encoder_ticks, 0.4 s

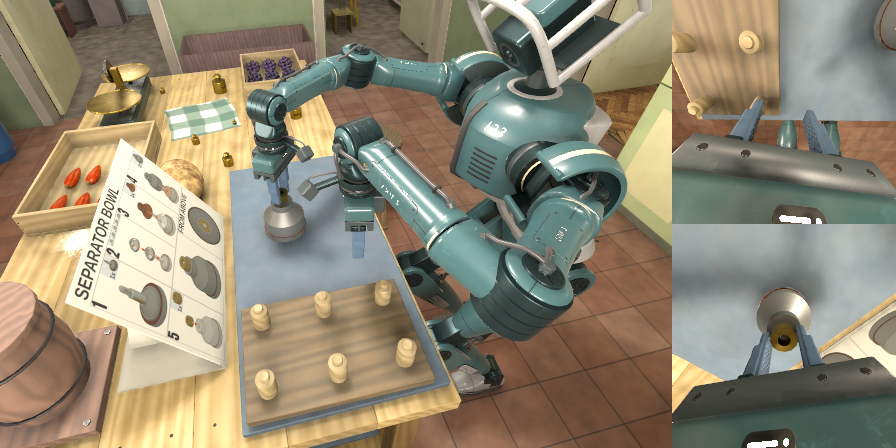R joints 104 4 -97 56 104 -93 -104, 556 -9 126, 1 1 -100, 43 90 1, 34. L joints 108 48 -88 110 106 -101 58, 408 193 161, 0 2 -100, -11 -99 -2, 57. Torso joints 247. Base. Camera 486 682 676, -6 -72 -69, -99 11 -3
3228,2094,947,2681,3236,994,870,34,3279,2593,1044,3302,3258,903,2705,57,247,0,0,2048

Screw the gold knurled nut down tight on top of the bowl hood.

3241,2091,912,2677,3271,1013,1412,25,3279,2592,1044,3301,3258,902,2704,57,247,0,0,2048
